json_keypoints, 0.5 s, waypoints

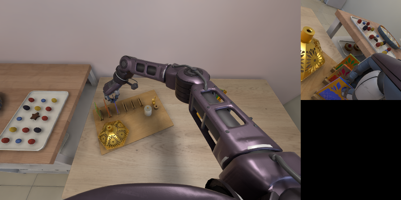R 472 176 115, -3 5 -100, -38 92 6, 0, tips 13 33 104, 19 45 105, 5 45 105, -8 33 49, -18 34 44. Base. Head 0 56. Camera 123 0 630, 56 0 -83, 0 -100 0
{"arm": {"points": [475.1, 169.0, 234.3, 475.5, 166.3, 113.9, 467.8, 184.8, 115.2], "thumb": [12.5, 33.3, 103.9], "index": [19.2, 45.1, 104.7], "middle": [5.1, 44.8, 105.1], "ring": [-7.9, 33.3, 49.1], "little": [-18.0, 34.2, 44.3]}, "base": [0.0, 0.0, 0.000], "head": [-0.001, 0.976]}

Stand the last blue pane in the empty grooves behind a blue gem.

{"arm": {"points": [469.0, 94.9, 289.8, 469.2, 91.5, 169.5, 466.2, 111.3, 170.6], "thumb": [13.6, 44.3, 99.6], "index": [18.3, 40.6, 102.9], "middle": [5.3, 39.5, 102.3], "ring": [-8.8, 35.1, 47.4], "little": [-17.9, 34.7, 43.3]}, "base": [0.1, -0.1, 0.000]}
